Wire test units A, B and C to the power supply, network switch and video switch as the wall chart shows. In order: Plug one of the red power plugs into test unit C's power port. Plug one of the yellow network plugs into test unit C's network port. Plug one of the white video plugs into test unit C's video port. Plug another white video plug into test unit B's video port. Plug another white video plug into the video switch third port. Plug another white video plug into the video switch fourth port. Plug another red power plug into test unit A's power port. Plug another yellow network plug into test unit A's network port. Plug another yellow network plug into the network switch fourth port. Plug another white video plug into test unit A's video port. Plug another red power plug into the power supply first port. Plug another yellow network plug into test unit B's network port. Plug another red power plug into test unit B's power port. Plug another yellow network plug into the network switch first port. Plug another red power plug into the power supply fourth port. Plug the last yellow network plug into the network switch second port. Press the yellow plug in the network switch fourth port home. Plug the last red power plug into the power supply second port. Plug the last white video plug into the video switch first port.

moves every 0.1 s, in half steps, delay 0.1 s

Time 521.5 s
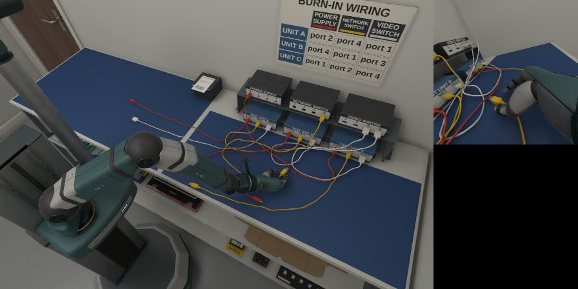C552 R537733391550552570581500442019t515524625i515570626m507544574e433638357

R514524513500498500500
R505516504
hold
hold
Rt499505500i500494500
hold
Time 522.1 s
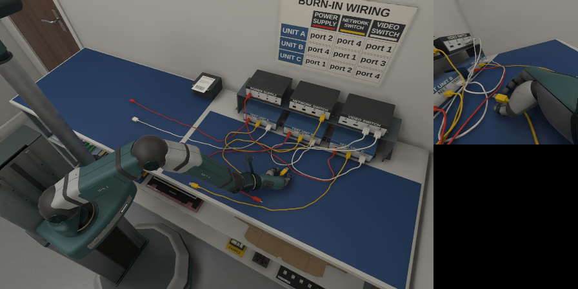C552 R540736394549551570582500443018t516524625i515570626m507544574e436644359

Rt499506500i500493500
Rt499506499i500491499
Rt499506499i500491499
Rt499506499i500491499
Rt499504500i501492499
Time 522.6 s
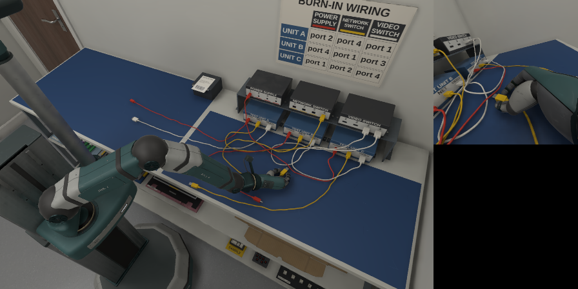C552 R540736394549551570582500443008t516531624i515563626m507544574e436644359

Rt499499500i500495499
Rt500505498i501491497m500500499
Rt500511496i502485495m500500497
Rt501517494i503482493
Rm500500497
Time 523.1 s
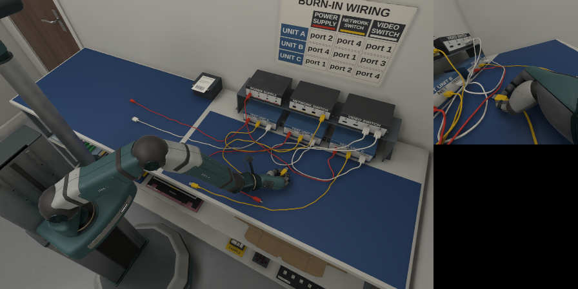C552 R540736394549551570582500443004t516533624i516559626m507544572e436644359

R500500500m500500497
R498484499m500500497
R498466499t501513496i503485495m500500497
R500456500t501508498i502491497m500500497
R500462500t500507499i501492498m500500497
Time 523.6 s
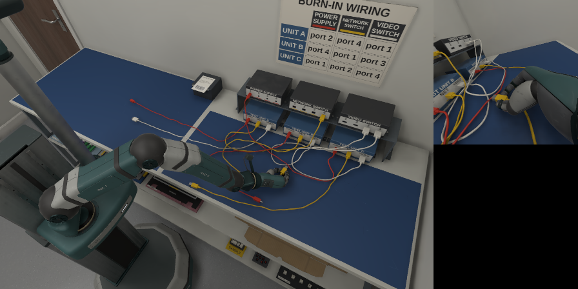C552 R540733394549551570582500443004t516533624i516559626m507544568e435641358

R500478500m500500497
R500492500t501508498m500500497
R500498500
hold
R500496500
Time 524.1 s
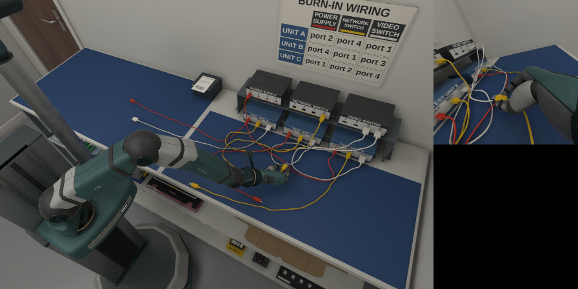C552 R540727394549552570582500443005t515532624i516559626m507544564e433637358

R500472504
R501444512
R508432541503496503500
R515434577505492504500
R520440601504490506500
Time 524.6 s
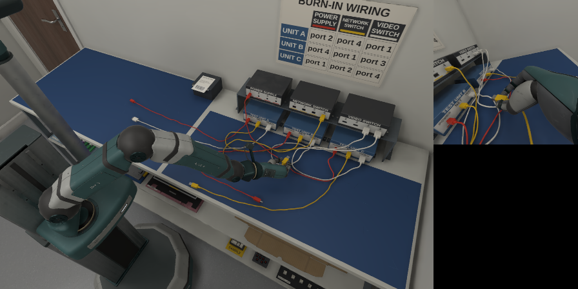C552 R541717398548551572583502444004t515532624i516559626m507544563e430632359

R522444607506490507500t502509497i502490496m500501499
R521444608506490507500t502511497i502489496
R521448608506490507500t502513496i502487495
R522458598504492506500t501515495i502486495
R522470582505494504500t502516494i503484494
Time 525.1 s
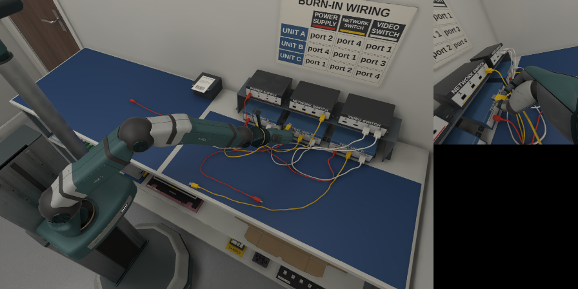C552 R546702427537550578587510452005t516533624i516559626m507545563e428635368

R523488561502494501500t502517494
R520504542500496500500i503483494
R514508522t502516495
hold
Rt502511497i501488496
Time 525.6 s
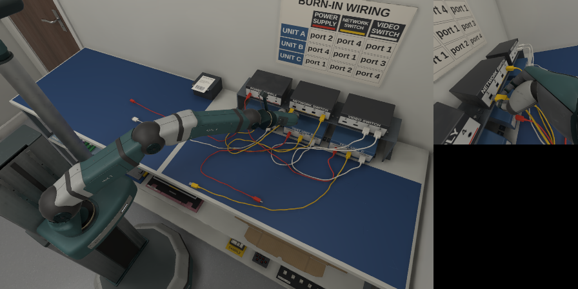C552 R552699442532550580589512456004t516533624i517559626m507545563e432647375

R498498499t501506498i500492497
hold
R502498501498498499500t501507498
R504498500496498500500i501493498
R504498502495498502500
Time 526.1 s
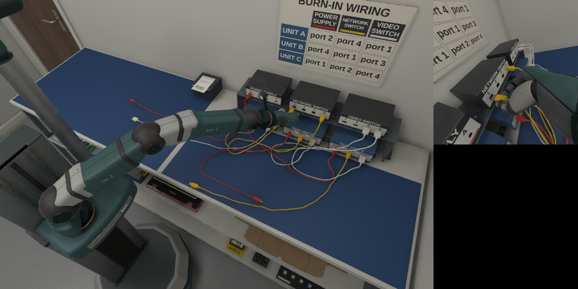C552 R552699442532550580589512457005t516532624i516559626m507545563e431647375

R503498503
R503498503
R503500503
R503500503
R502500505
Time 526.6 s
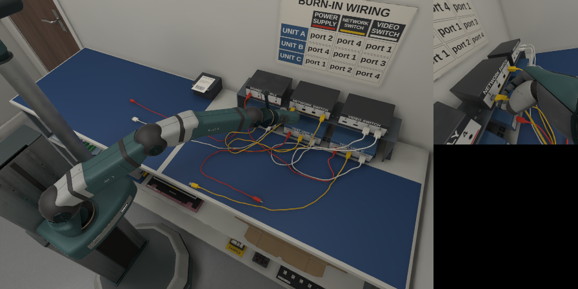C552 R553699443531553579590512457005t516533624i516559626m507545563e432650375

hold
R502498501501500498500
hold
hold
hold
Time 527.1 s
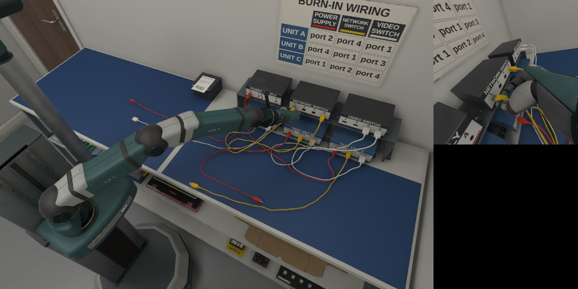C552 R553699444531552580590511458005t516533624i516559626m507545563e432651375

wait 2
R501500503
R499500506t502511497i502488496
R500502509500498500500t503514496i503486495
R501502512t503517495i503483494
R500502513t504519493i504480492
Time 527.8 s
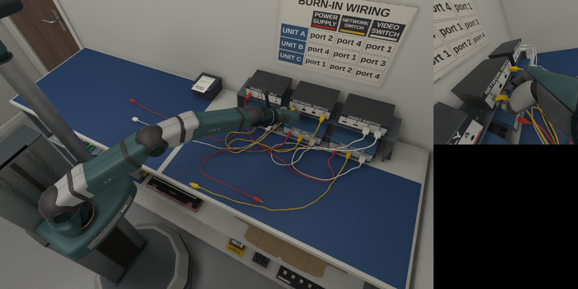C552 R553699444531552580590511458004t515533624i516559626m507545563e433652376

R500502515t505521492i504477490
Rt505523491i503474489
R498500510t505526489i504472486
Ri506472487
hold
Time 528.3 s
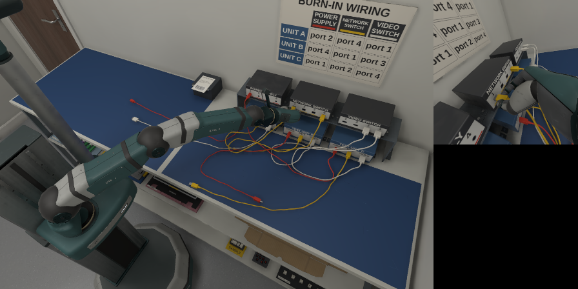C552 R554699445531552580590511458003t515534623i516559626m507545563e433653376

Rt505520493i504479492
R499502506t501507498i501492498
R500502504t500499500i500501500
R500502504t500497500i499503500
R498502504t500496500i499503499
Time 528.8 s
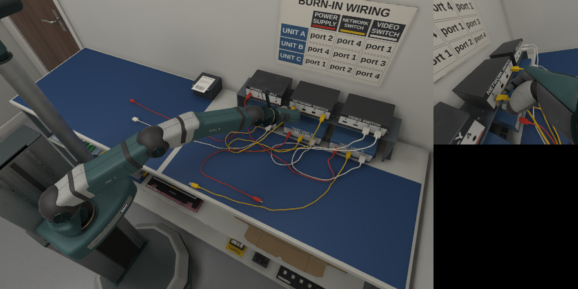C552 R554699445531552580590511458005t514533624i516561626m507545563e433653376

R498502499503502503500
R497502492506504507500t500499500i499501500
R494502484507506510500i500501500
R492502479507508510500t501500500i500501500m500499503
R488504477507508508500t501499501m500499504
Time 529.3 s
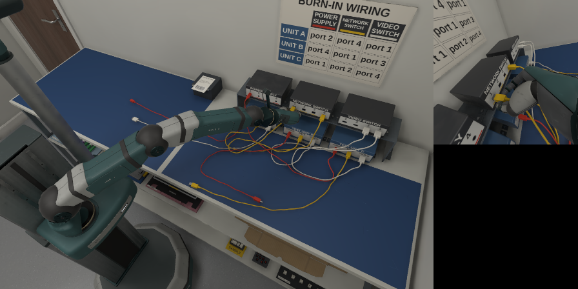C552 R553700444531550581588517455010t514530624i515564626m507545563e432651376

R489502482505506504500m500497505
R493502490m499499507
hold
hold
Rm500500502
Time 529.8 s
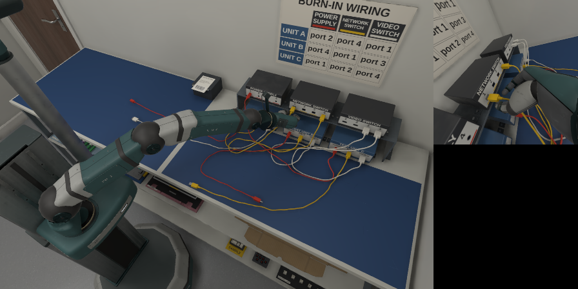C552 R551700440532549581586521453010t515529625i515565625m506543571e431646374

Rt500506500i500495500m500501503
R498500499
Rt500506500i500495500
Rt500505500i501494500
Rt500505500i501495500
Rt500505500i501494500
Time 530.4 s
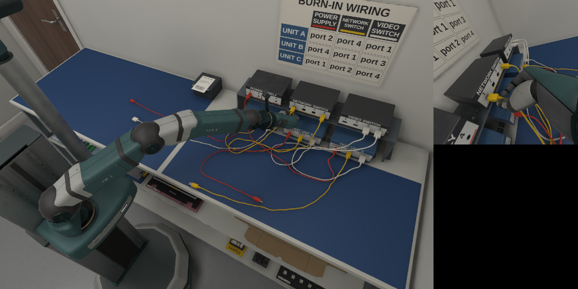C552 R551700440532549581586521453001t515536625i516559626m506544574e431646374

Ri501494500
Rt501505498i501494498m500500499
Rt501514495i502486495m500500497
Rt502519493i503482493
Rm500500497
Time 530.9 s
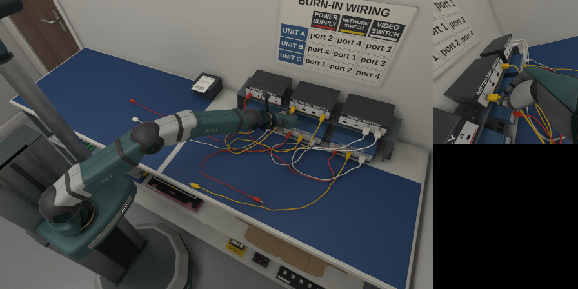C552 R551700440532549581586521453000t515539625i516555626m506544573e431646374

Rt502518494i503482493m500500497
Rm500500497
R498500504500500500500t501519493i501480492m500500497
R499500508t501521492i501478491m500500497
R500500511t501522491i500477490m500500497
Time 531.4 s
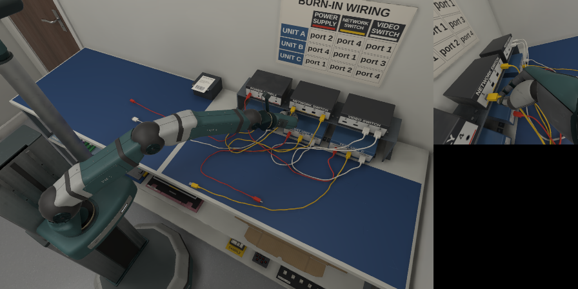C552 R551700440532549581586521453000t516540625i520555627m506544568e431646374

R500498515500498500500m500500497
R499500517m500500497
R501500518
R501500522
R502500525500498500500
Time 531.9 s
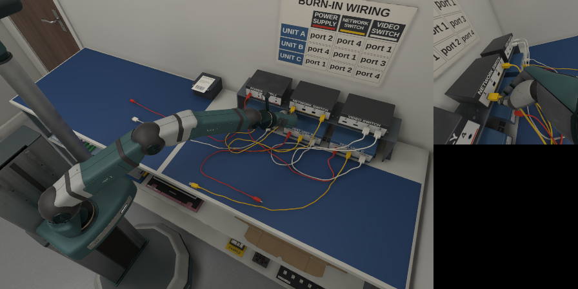C552 R551700441532549581586522453000t514541625i517555626m506544564e432647375

R504500526
R503500521501498498500
R503498521
R504498520
R503498521
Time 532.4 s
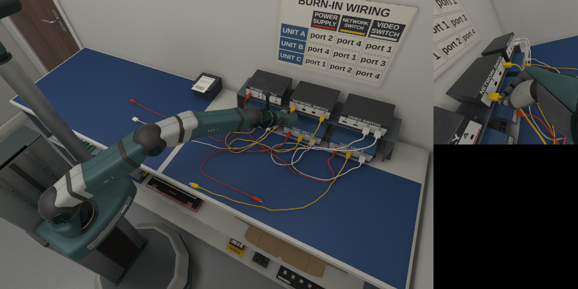C552 R552700442531549581586522454000t513541624i517554626m506544563e432650375

hold
R502498521
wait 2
R501500512t504518493i503481492m500501500
R499502502500500500500t504507497i501492496m500499503
R499500502t503494500i499505499m500500506
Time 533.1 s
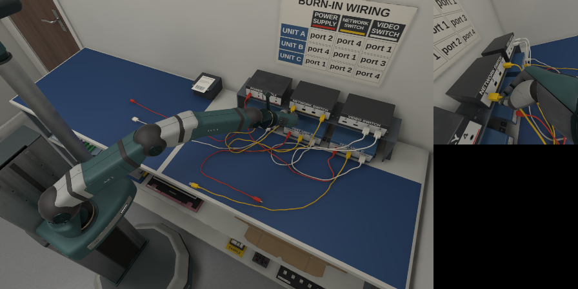C552 R552700442531549581586522454000t513541624i517554626m506544563e432649375

R498500504t502490500i498509499m500500506
R498498499t502490500i499510500m500500504
R498492495500500500500i498509500m500500502
R493476486500502500500t500498500i499504500m500500502
R486460478i499500500m500500502
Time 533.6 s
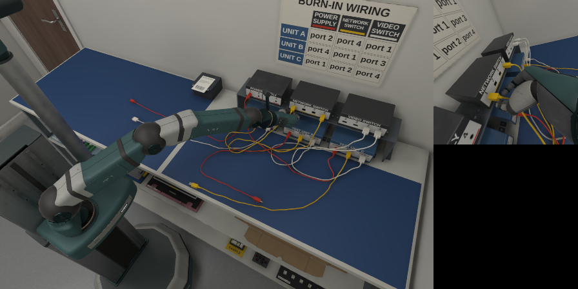C552 R551700442532549581586522453009t515530624i515564625m506544570e432648375

R478448466500504500500i500499500m500500502
R473446457500504500500m500500502
R474454460500504500500i500499500m500500502
R479466473
R488482488
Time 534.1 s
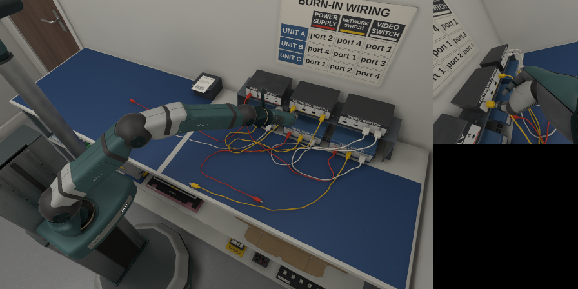C552 R546687432535549580584522451009t515530624i515564625m506544573e425631369

R497494497
hold
hold
R472508494482488496500t500496500i500504500
R443516485464476492500
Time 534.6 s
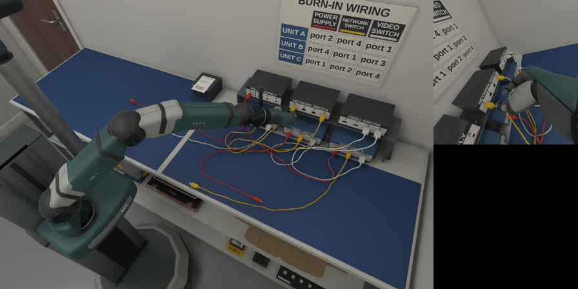C552 R545685430535549580584522450009t515530624i515564625m506544574e424628368

R417520480448464489500t500496500
R400528479438454487500
R392532477434448485500
R389534478433444487500
R388534480435442488500
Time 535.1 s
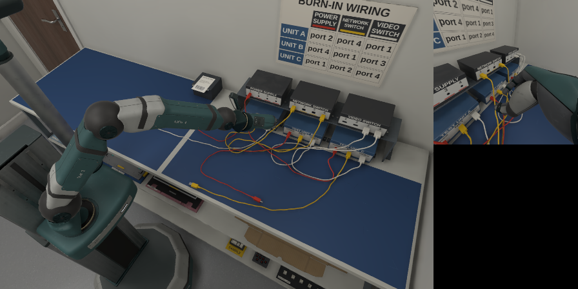C552 R522693424518580557598493480015t515526624i515568625m506544574e412614364

R387536482438440487500
R387536482440438488500
R387536482442436487500
R389536483444434488500
R394536482449436488500
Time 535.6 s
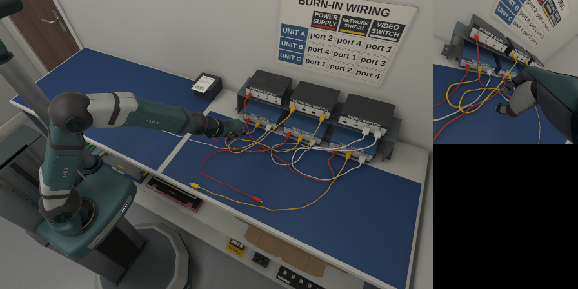C552 R488705415513599506586486549015t515526624i515568625m506544574e396602361

R410532485458446490500
R432524489468458494500
R464512497481476498500
R488504501
hold
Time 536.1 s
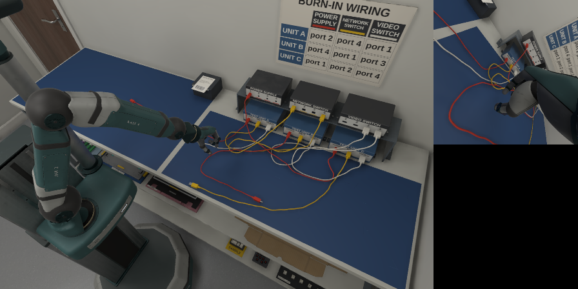C552 R471711411522596483561500579015t515526624i515568625m506544574e390599360

hold
hold
hold
B503500500
B511500500
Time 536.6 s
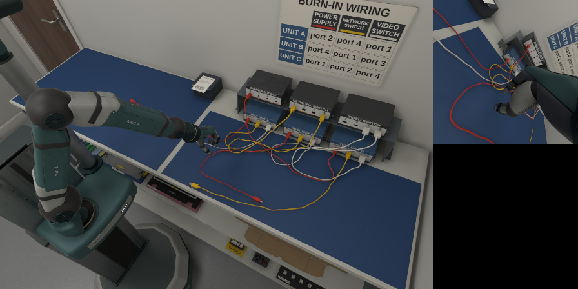C552 R471711411522596483561500580015t515526624i515568625m506544574e390599360

R501500498 B522500500
B534500500
B545500500
B553500500
B559500500
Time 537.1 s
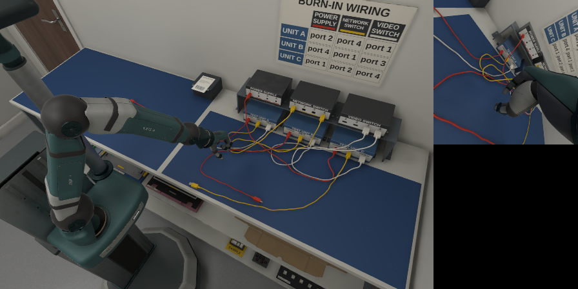C552 R488711401522596483561500580015t515526624i515568625m506544574e408599350

B562500500
B564500500
B564500500
B561500500
B555500500
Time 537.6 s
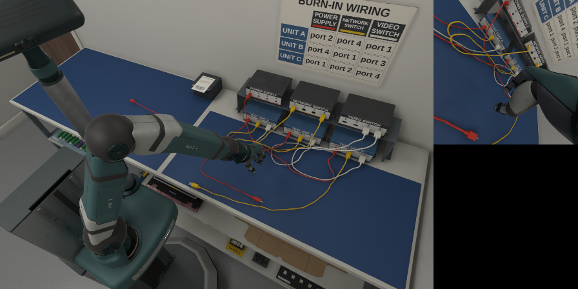C552 R516711385522596483561500580015t515526624i515568625m506544574e432599336

B548500500
B538500500
B528500500
B516500500
hold
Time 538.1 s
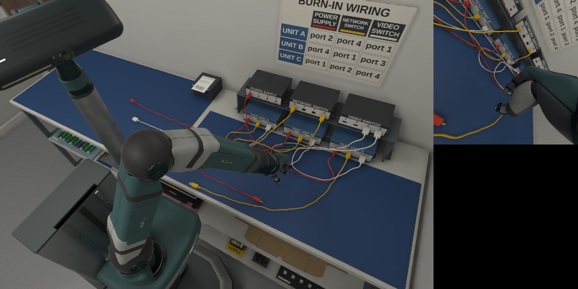C552 R534711374522596483561500580015t515526624i515568625m506544574e453599324

hold
R475508488 B500500500
R451520471498498499500
R430528461499496497500
R418532458499494497500
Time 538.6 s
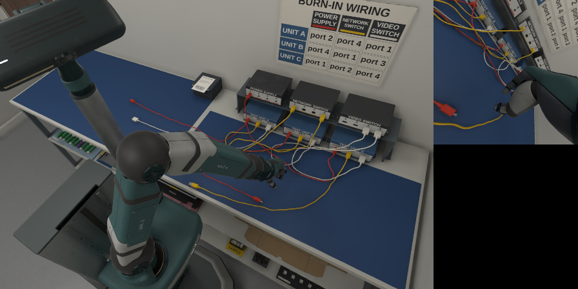C552 R528713370523596483560500580015t515526624i515568625m506544574e452598322

R429528463
R450522471498496499500
R473512483
R491504496499500502500
hold
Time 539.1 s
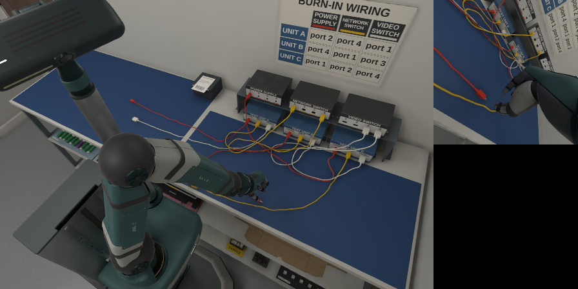C552 R513719363525595483557500582015t515526624i515568625m506544574e446595318

hold
R486518516500496500500
R475538530502492501500
R482558525
R493568510500498500500
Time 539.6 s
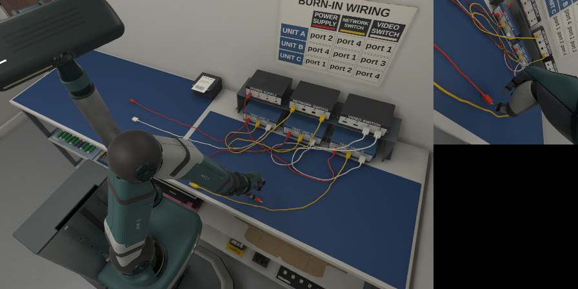C552 R511725367524596484554500584015t515526624i515568625m506544574e449596322

R499556502
R497538501
R497518501
hold
R500504500
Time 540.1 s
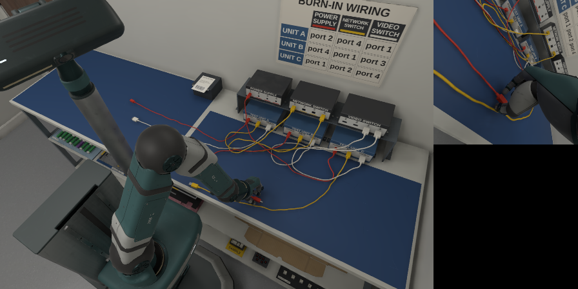C552 R510735367525596484554500584015t515526624i515567625m506544574e458602329

hold
Rt501506500i500496500
Rt500506500
hold
Rt500507500i500495500
R502506501500500500500i500496500
Rt500508499i500496500
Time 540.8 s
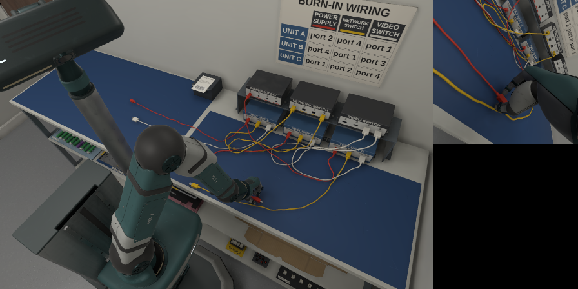C552 R510735367524596484554500584011t515528625i515562625m506544574e458602329

R501506503t500509499i500495500
Rt500509499
Rt500509499i500495500
Rt501511499i501495500
Rt501511499i501494500
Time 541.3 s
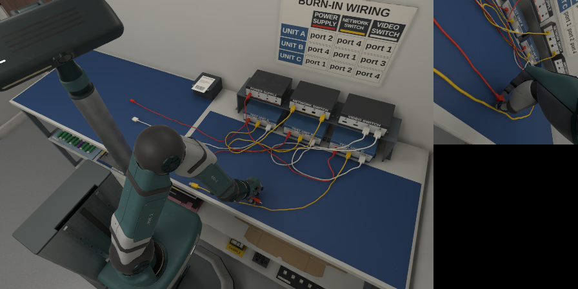C552 R510735367524596484554501584006t515530626i516556626m506544574e458602329

Rt500509498i500498499
Rt501514496i501493497m500500499
Rt501519493i502487494m500500497
Rt502524492i503485493
Rm500500497
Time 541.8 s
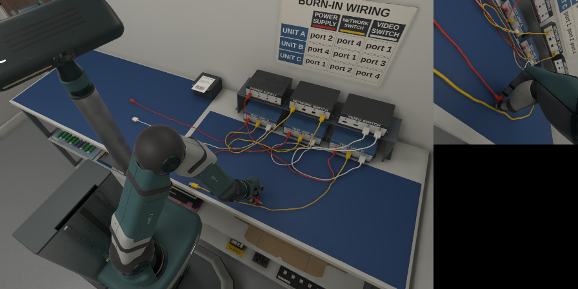C552 R510735367524596484554501584004t515530626i516553626m506544573e458602329

R501502503t504524493i503484494m500500497
R499482502m500500497
R499462502
R498468499t504518494i501483493m500500497
R498486499t504512497i500487495m500500497
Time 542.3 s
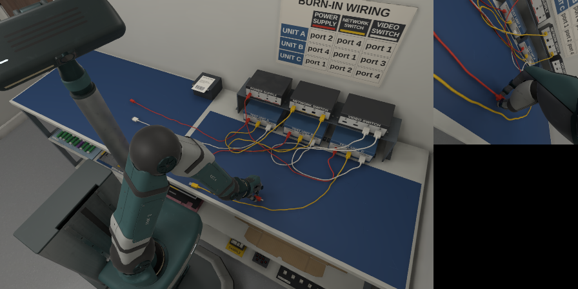C552 R510730367524596484554500584000t514535625i518557627m506544568e454599326

Rt504510497i500488496m500500497
R502500501m500500497
Rt503511497i501487496m500501498
R501500507490488498500
R503500521477468498500
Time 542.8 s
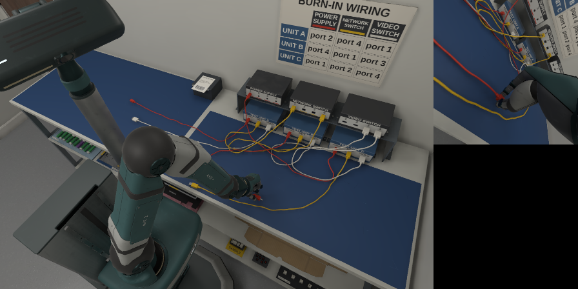C552 R510730367524596484554500584002t515534625i516556627m506544564e453599326

R505500533464450497500
R504500539456434495500t501513497
R504500544454426495500t502515496i503486495
R504500544456424495500t502516495i503484494
R504500544457424498500t502518494i503482493m500500499
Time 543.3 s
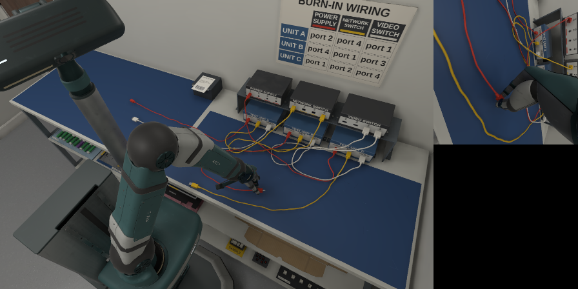C552 R512729375541586469508530595002t515533626i516556627m506545563e455601331

R505498542461422500500t502519494i502481493
R506498540462420501500t503521493i503480492
R507498538465420504500
R512504541471428506500
R521514545478440505500
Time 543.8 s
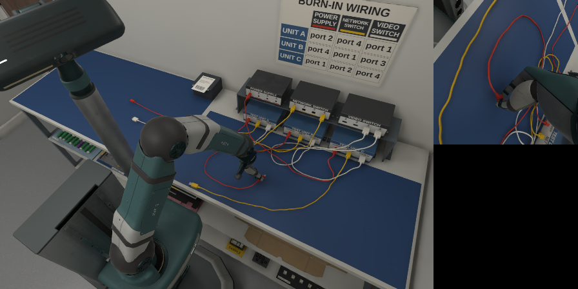C552 R515729386562575478446561558002t515534626i516556626m506545563e458607340

R528522544487460505500
R531522538495484502500
R522516525
R509506509
Rt502518494i503483493
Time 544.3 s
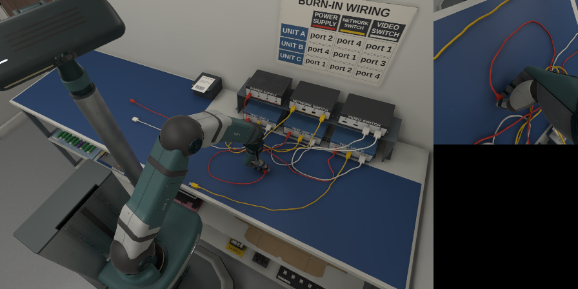C552 R522734398564576489430564531002t515534626i516555626m506545563e464617348

Rt501513496i502487495
Rt501511497i501490496
Rt501505499i501495499
Rt501500500i501500500
Rt500498500i500501500
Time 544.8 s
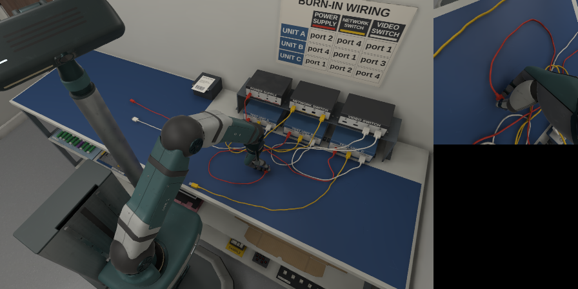C552 R522733397565575489430564532003t515533626i516557627m506545563e464616348

Rt500496500i500503500
Rt500490499i499511499m500499503
Rt500490498i499513498m500499504
Rt500496499i499509499m500499508
Ri499507500
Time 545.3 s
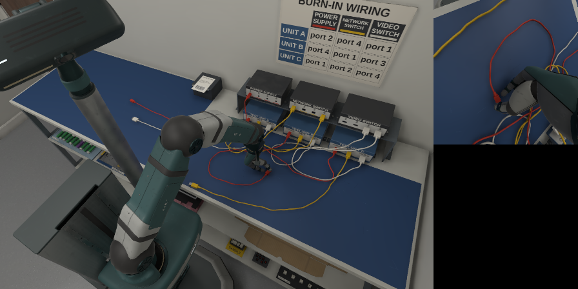C552 R522733397565575489430564532015t515524625i516563625m507544565e464616348

Rt500502500i499506501
Ri499507501m500500502
R497484501m500500502
R494458504500498500500m500500502
R500436500503508499500i499501500m500500502
